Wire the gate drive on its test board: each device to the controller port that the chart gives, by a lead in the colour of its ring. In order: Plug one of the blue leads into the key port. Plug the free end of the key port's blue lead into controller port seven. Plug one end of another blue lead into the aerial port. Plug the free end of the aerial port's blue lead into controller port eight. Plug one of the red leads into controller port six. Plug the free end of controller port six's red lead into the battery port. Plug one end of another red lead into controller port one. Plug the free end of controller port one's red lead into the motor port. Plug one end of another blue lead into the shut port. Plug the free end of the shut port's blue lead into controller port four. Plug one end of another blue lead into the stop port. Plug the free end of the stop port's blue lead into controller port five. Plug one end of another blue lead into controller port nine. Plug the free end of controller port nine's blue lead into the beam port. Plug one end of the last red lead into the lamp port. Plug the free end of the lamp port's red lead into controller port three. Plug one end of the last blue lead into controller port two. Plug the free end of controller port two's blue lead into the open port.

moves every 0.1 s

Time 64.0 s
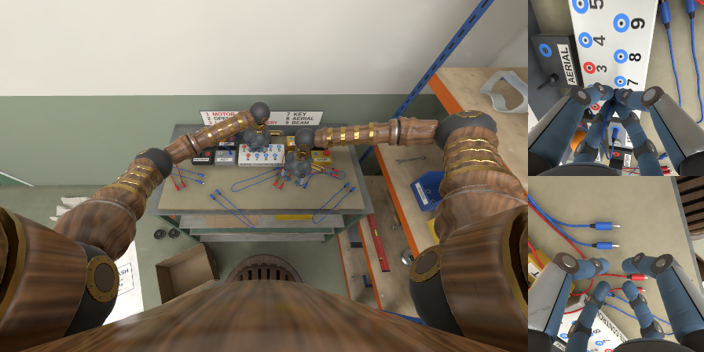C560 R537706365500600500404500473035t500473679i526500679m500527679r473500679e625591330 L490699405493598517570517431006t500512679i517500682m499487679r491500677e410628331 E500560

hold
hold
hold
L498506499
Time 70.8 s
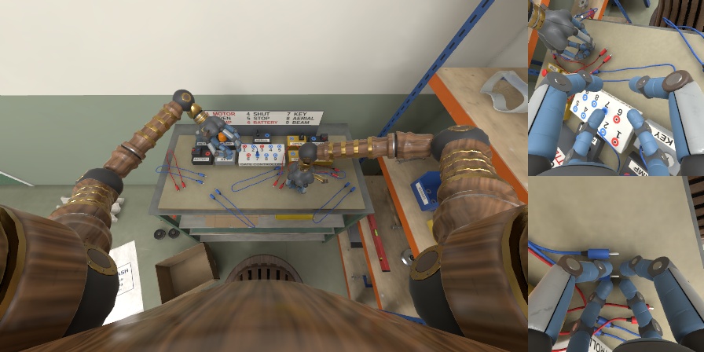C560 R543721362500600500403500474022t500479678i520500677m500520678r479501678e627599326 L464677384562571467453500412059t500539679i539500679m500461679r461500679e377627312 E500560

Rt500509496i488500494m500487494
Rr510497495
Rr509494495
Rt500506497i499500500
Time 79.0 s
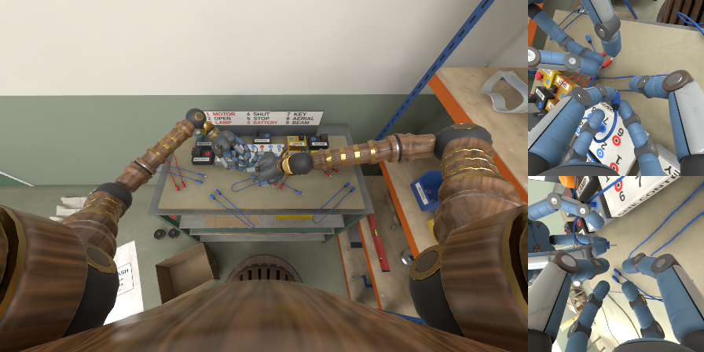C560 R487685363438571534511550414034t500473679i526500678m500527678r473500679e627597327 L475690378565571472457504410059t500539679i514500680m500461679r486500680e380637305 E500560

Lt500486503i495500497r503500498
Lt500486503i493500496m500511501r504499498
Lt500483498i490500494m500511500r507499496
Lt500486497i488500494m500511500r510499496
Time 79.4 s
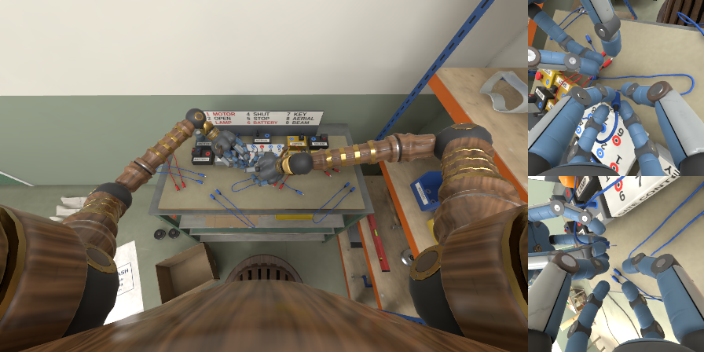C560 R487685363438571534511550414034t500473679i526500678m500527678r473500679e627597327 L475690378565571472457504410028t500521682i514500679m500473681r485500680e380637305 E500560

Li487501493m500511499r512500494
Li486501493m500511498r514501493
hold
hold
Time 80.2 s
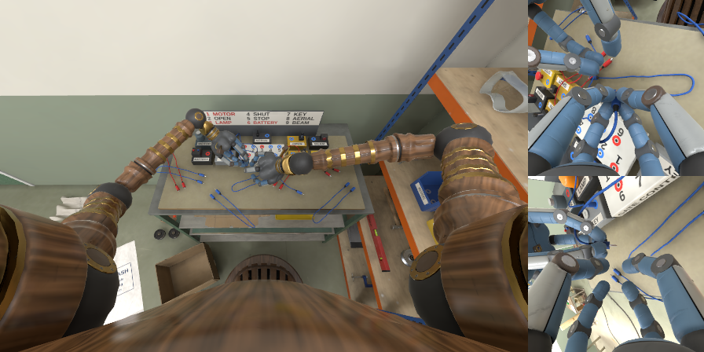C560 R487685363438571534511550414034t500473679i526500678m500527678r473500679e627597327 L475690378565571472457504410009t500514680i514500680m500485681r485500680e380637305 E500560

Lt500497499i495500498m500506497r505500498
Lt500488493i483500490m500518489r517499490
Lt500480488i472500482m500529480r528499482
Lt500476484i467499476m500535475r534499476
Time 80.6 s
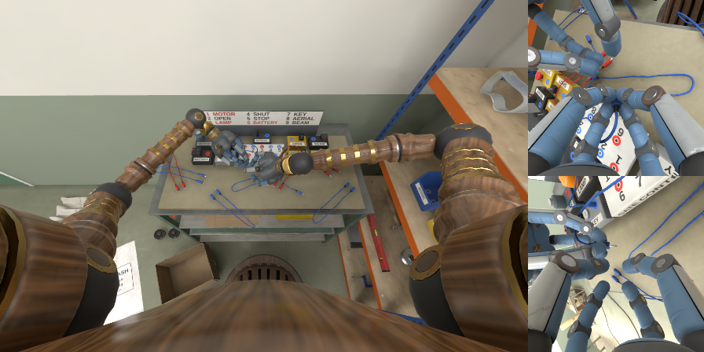C560 R487685363438571534511550414034t500473679i526500678m500527678r473500679e627597327 L475690378565571472457504410008t500514680i513500679m500487680r485500680e380637305 E500560

hold
hold
Li468500477
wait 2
R507501499496504501500 L502494502500498502500
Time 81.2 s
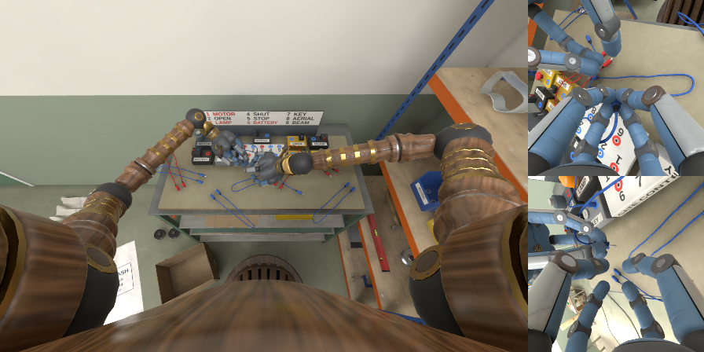C560 R487685363438571534511550414034t500473679i526500678m500527678r473500679e627597327 L475690378565571472457504410007t500513679i513500679m500487680r486500679e380637305 E500560

R515504499491509502500 L505489506499496504500
R525507499483518503500 L513487518499491509500
R533509499476526503500 L521489532499486514500
R534509500473531503500 L527492541500479520500
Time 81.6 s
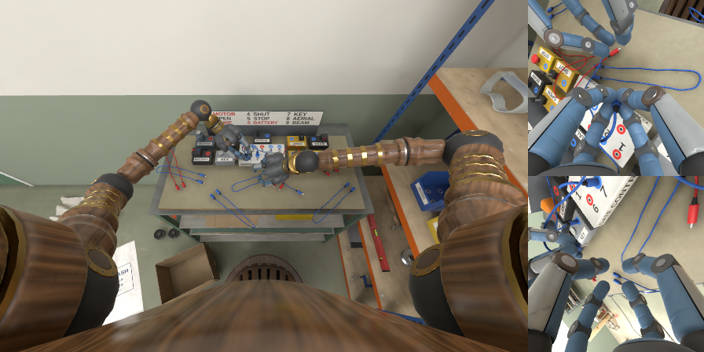C560 R497688363443576531485528405034t500473679i526500678m500527678r473500679e633598321 L480686386558578479468498405007t500513679i513500679m500487680r486500679e383632313 E500560

R532509500472533503500 L529495545501473523500
R529508500473534502500 L529495545503469523500e535482537
R526507499475535501500 L528496544506467521500e541486534
R525507499476537501500 L528498543509465519500
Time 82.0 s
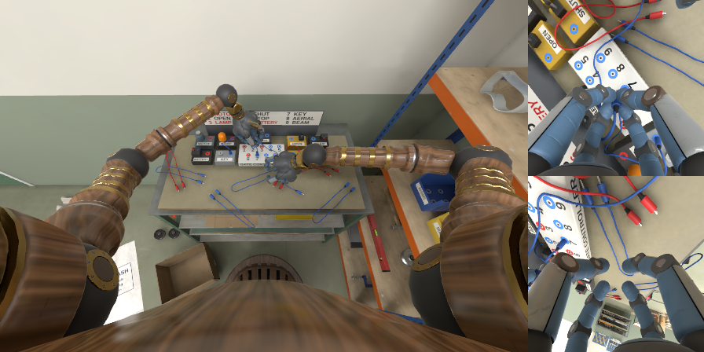C560 R510692363454585525438490422034t500473679i526500678m500527678r473500679e637605313 L491685407534594501513496401007t500513679i513500679m500487680r486500679e396622329 E500560

R525507499477538500500 L528497544512464518500
R524507500478539499500 L528503545513465515500
R524507500480539498500 L527511547515467512500e563487523
R524507500481540498500 L519522541515473509500e558493515
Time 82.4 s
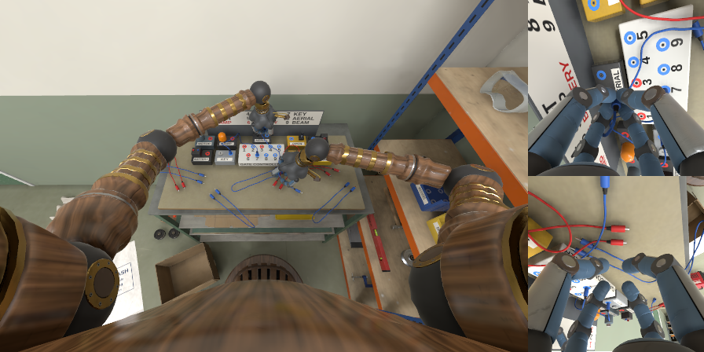C560 R522696363467593518407471476034t500473679i526500678m500527678r473500679e638615305 L502688428504596527559519421007t500513679i513500679m500487680r486500679e420616341 E500560

R524508501483542497500 L510530531512481506500e547501506
R524508500484542495500 L502529519508489503500
R524507500485543494500 L497520510
R526508500487544494500 L495511503
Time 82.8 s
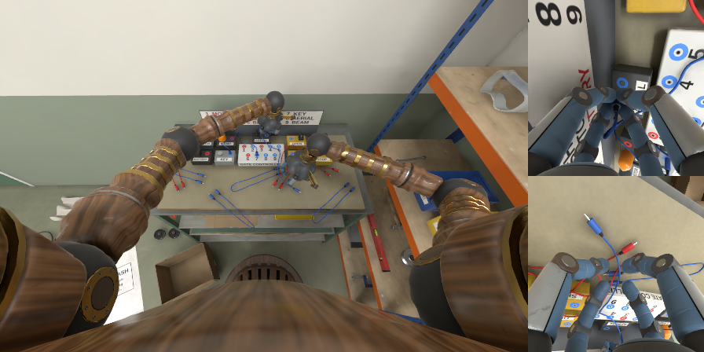C560 R533699363481598510413478544034t500473679i526500678m500527678r473500679e634624300 L504698438492593537571531436007t500513679i513500679m500487680r486500679e433616342 E500560

R528509499489544493500e491517492
R532510500491542492500e492514493
R534511501492540492500e493514492
R529509500495532494500
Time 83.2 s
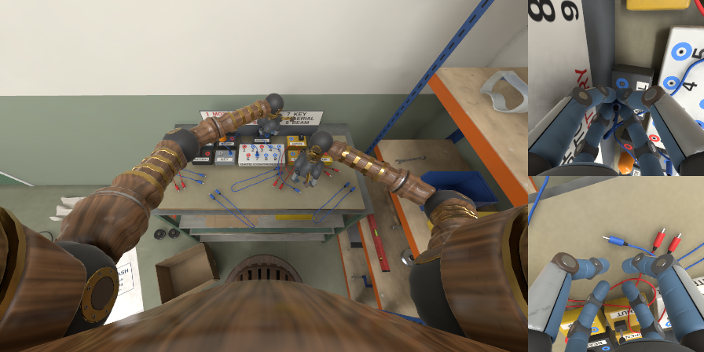C560 R546704363493600504450494586034t500473679i526500678m500527678r473500679e632632295 L504700439493593537571531436007t500513679i513500679m500487680r486500679e434617342 E500560

R520506500497520495500
R511503500499510496500
hold
R499499498
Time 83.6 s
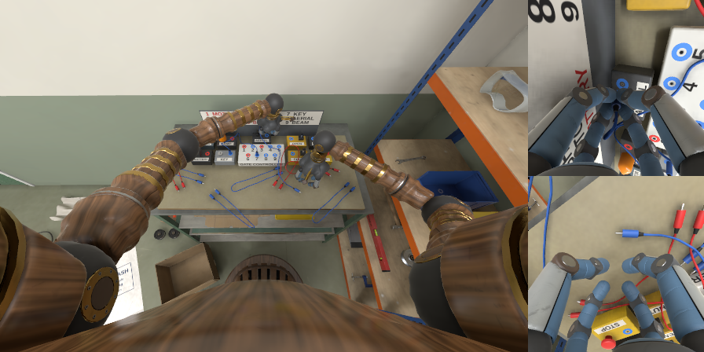C560 R554706363500600500475500597034t500473679i526500678m500527678r473500679e631634292 L504700439492592537570531436007t500513679i513500679m500487680r486500679e433617342 E500560

hold
R500499499500500500500
hold
hold
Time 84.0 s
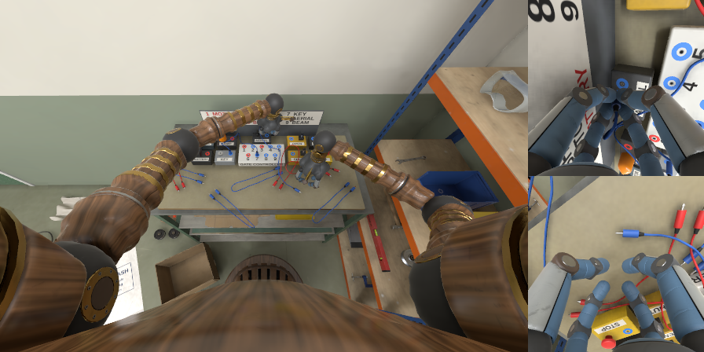C560 R554706363500600500475500597034t500473679i526500678m500527678r473500679e631634292 L504700439492592537570531436007t500513679i513500679m500487680r486500679e434617342 E500560

R498499499 L498499499
hold
hold
hold
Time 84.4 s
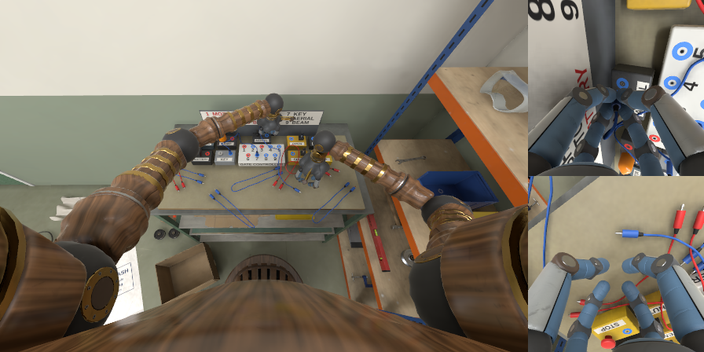C560 R554706363500600500475500597034t500473679i526500678m500527678r473500679e631634292 L504700439492592537570531436007t500513679i513500679m500487680r486500679e434617342 E500560

L498505498t500479487i470500479m500532478r530500479
L497512497t500482489i474500483m500528482r526500483
L498513497t500484490i477500485m500525484r523500485
L498511498t500485492i479500487m500523486r521500487
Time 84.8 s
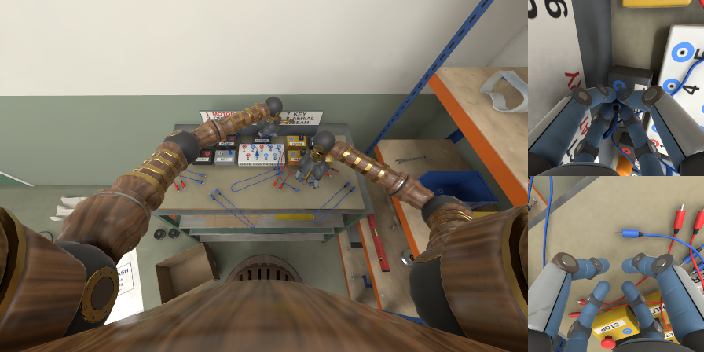C560 R554706363500600500475500597034t500473679i526500678m500527678r473500679e631634292 L504704439492592537570531436007t500514679i513500679m500487680r486500679e434619341 E500560

L498508498t500486492i481500488m500521487r520500488
L499505498t500487493i482500489m500520488r518500489
L500503499t500487493i483499490m500519489r518500490
Lt500488493r517500490
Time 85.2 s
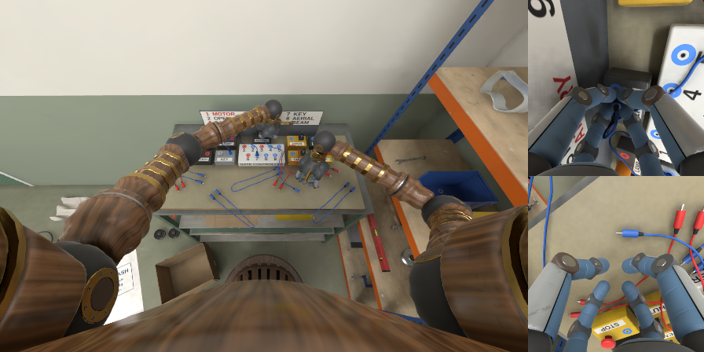C560 R554706363500600500475500597034t500473679i526500678m500527678r473500679e631634292 L503707438492592537570531436008t500514680i513500679m500487680r486500680e435620340 E500560

L499500498m500518489
L499500499i484500491m500518490r516500491
L499500501
L499500503t500489494m500517490
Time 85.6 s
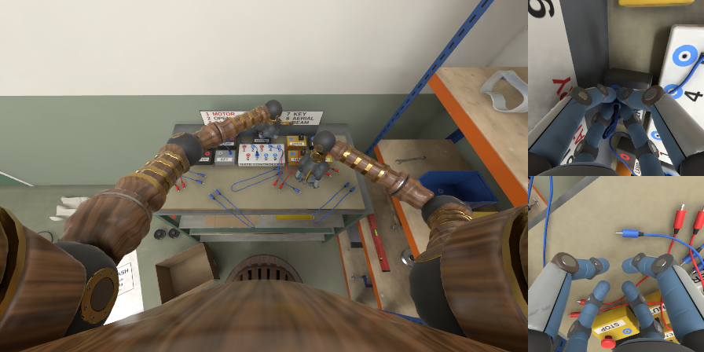C560 R554706363500600500475500597034t500473679i526500678m500527678r473500679e631634292 L503708439492592537570531436008t500514679i513500679m500486680r485500680e436620340 E500560

L499500505
L498500505
L498500504
hold
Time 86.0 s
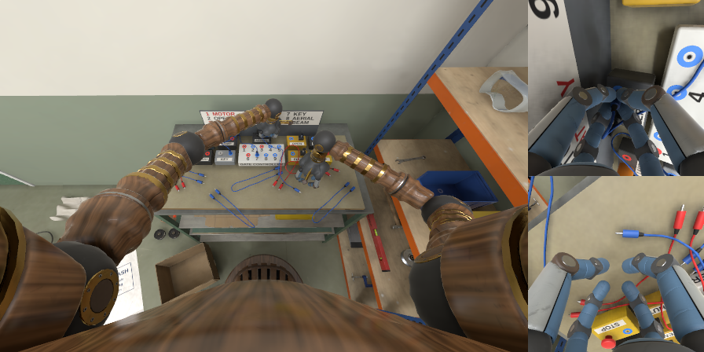C560 R554706363500600500475500597034t500473679i526500678m500527678r473500679e631634293 L503708441492593537570531436008t500514679i513500680m500486680r486500679e438619341 E500560

hold
hold
Lt500481489i473500482m500528481r526500483
L498501502t500471480i460500468m500542467r540500469
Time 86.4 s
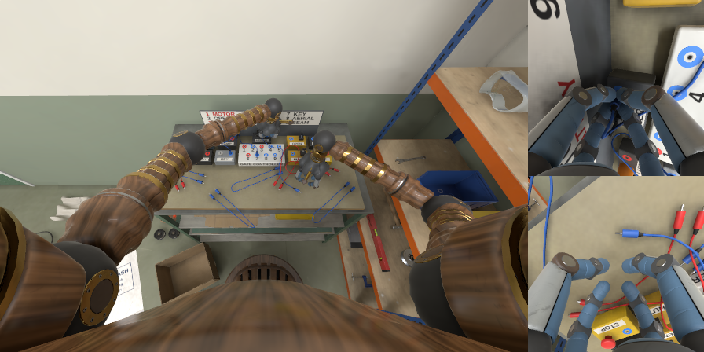C560 R554706363500600500475500597034t500473679i526500678m500527678r473500679e631634293 L504708441492593536570531436008t500514679i513500680m500486680r486500679e438619341 E500560

L498505502t500467475i454500460m500547458r545500461
L498509502t500467475m499547458
L498511502
L498512501
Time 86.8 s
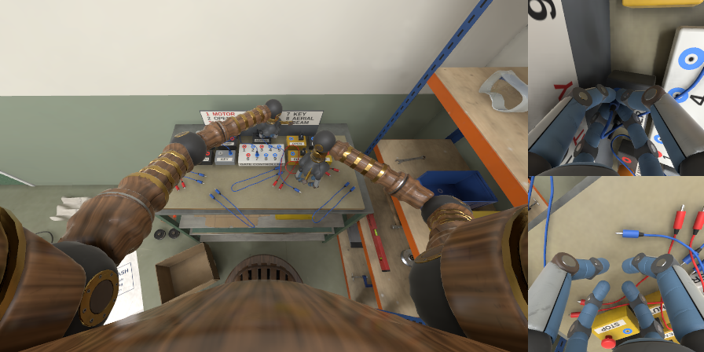C560 R554706364500600500475500597034t500473679i526500678m500527678r473500679e631634294 L504709442493593537570531436006t500512678i513500679m501486680r487499678e439620342 E500560

L497515501e508500500
L497517502e509501500
hold
hold
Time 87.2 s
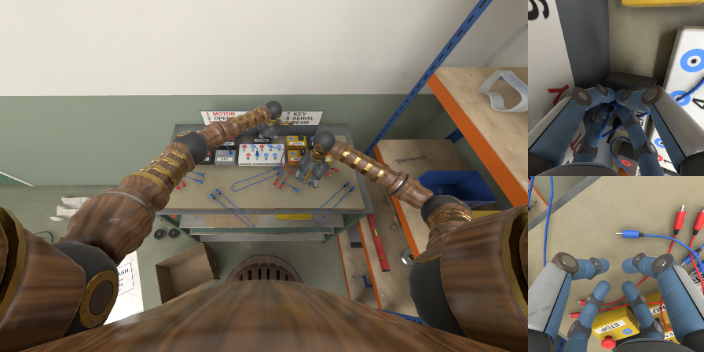C560 R554706364500600500475500597034t500473679i526500678m500527678r473500679e631634294 L504711442492593537570531436006t500511677i513499679m502485680r487497678e440619342 E500560

hold
L497511500
L498510500
L498505500
L498500499
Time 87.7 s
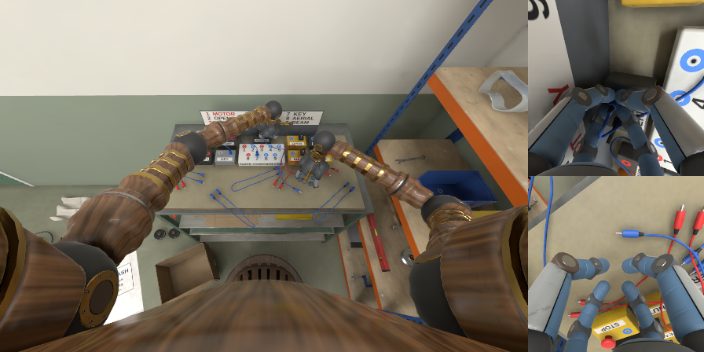C560 R554706364500600500475500597034t500473679i526500678m500527678r473500679e631634294 L504711442493593537570531436006t500511677i513499679m502485681r487497678e440619342 E500560

L498498499
L499497499
hold
L499497499
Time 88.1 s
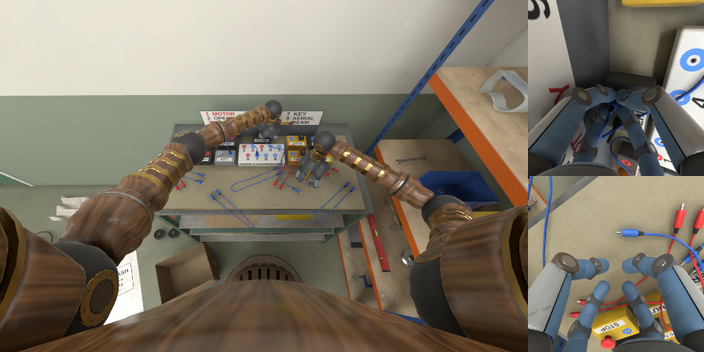C560 R554706363500600500475500597034t500473679i526500678m500527678r473500679e631634292 L504710440493593536571531436006t500511677i513499679m502485680r487498678e439619340 E500560

hold
hold
R496502495 L499498499t500470478m498548459r543502464
R493506489500501500500 L499499499t500482486i469500474m498534473r529502477
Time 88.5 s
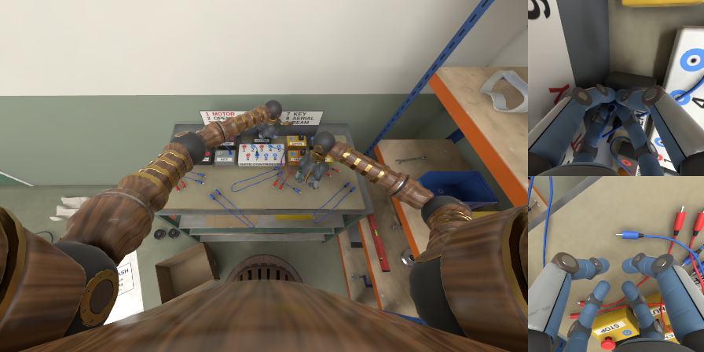C560 R553707362500600500475500597034t500473679i526500678m500527678r473500679e631634292 L504710441493593536571531436007t500511678i513500679m502485680r487498678e439619340 E500560

R488513480500502500500 Lt500507497i499500492m498503491r499502494
R484520474500503500500 Lt500522501i522500499m498479498r477502501
R486527477 Lt500528502i526500500m498474499r473502502
R491529484500502500500e493510493 L499496497t500528504i529499503m499472502r474501504
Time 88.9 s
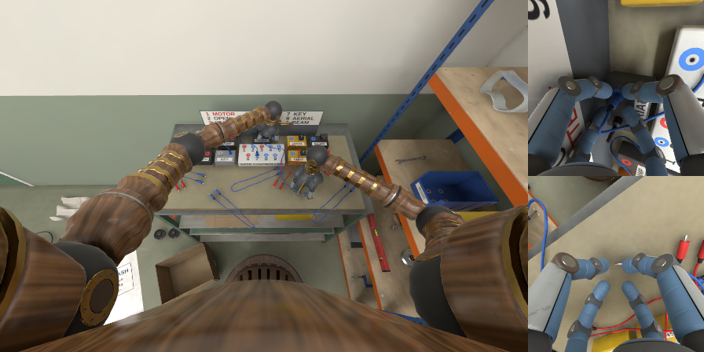C560 R548717353500600500478500598034t500473679i526500678m500527678r473500679e629640287 L504710441493592538570532436040t500529675i528503676m498469677r467500678e438620341 E500560

R495522493 L499495498t500523504i525497503m501484502r488500502
R498512499 L499490497t500518504i520496503m502488503
R499505501 L501474489499500500500t500507502i508496502m503497501r503500499
L501456478498503498500t500481494i480496493m502521491r523500490e472492503
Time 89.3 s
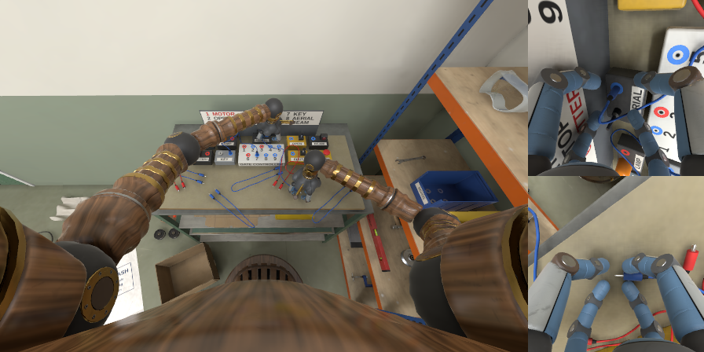C560 R547721352500600500479500598034t500473679i526500678m500527678r474499679e627642286 L505702436494592538570531435069t500547679i544500678m500458678r462500678e434620340 E500560

Ri501500500r499502500 L499447468495511493500t500465486i458499480m500540479r539500479e455492500
R499501498 L495448463492518488500t500466483i455500474m500543474r540500475e447497494
L490463456491523485500t500511506i516500508m500484509r481500509e444508483
L487480449492525483500t500522512e445519471
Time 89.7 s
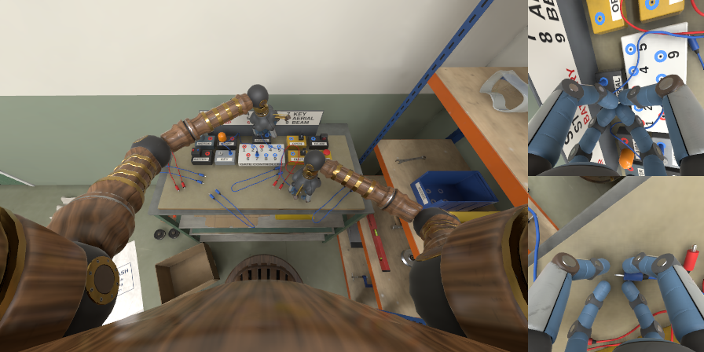C560 R547721352500600500479500598033t500474679i527500678m500527678r474500678e628642286 L503683420519594527552513416026t500526673i519501670m500481671r482501670e411620337 E500560

Rr498501501 L487490445494526481500e449527462
L487492444496526479500m500488504e454530456
L487493443497526478500e460532451
L486493440499524478500e467534446
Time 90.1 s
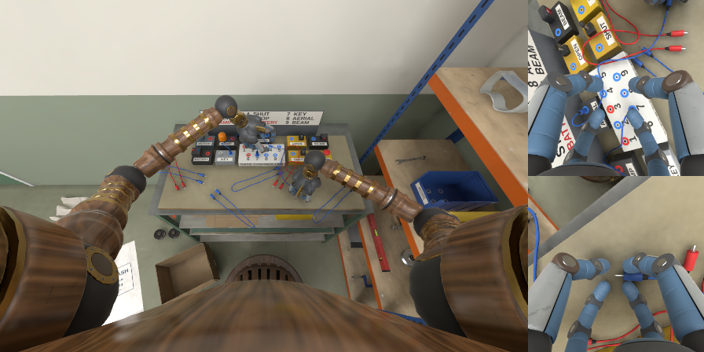C560 R548721352500600500479500598033t500474679i527500678m500527678r474500679e628642286 L499679395554584510519500402057t500538679i538500679m500461679r462500679e390632318 E500560

Rr498500501 L487493438501521479500e474534443
L491493450502515484500e484526454
L495495467501509491500
Rt500498501 L498498483499504496500
